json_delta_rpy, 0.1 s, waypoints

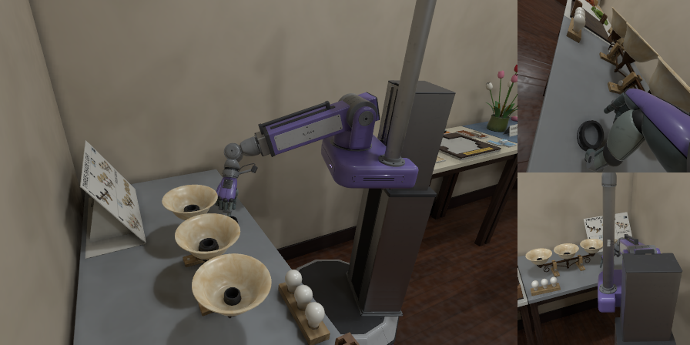R 525 162 49, 0 0 -100, 21 98 0, 44, tips 15 4 122, 15 91 122, 6 36 87, -8 31 78, -18 32 70. Base. Camera 447 1177 726, -2 -90 -44, -100 2 1

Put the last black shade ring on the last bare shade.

{"arm": {"position": {"x": 0.0, "y": 0.0, "z": -10.0}, "grip": 0.42, "thumb": {"thumb_x": 0.0, "thumb_y": 4.5, "thumb_z": 0.0}, "index": {"index_x": -0.5, "index_y": -5.0, "index_z": 0.5}, "middle": {"middle_x": 0.0, "middle_y": -0.1, "middle_z": -0.8}, "ring": {"ring_x": 0.0, "ring_y": -0.2, "ring_z": -0.5}, "little": {"little_x": 0.6, "little_y": 0.9, "little_z": 0.7}}, "base": {"forward": 0.1, "left": 0.5, "turn_left": 0.0}}
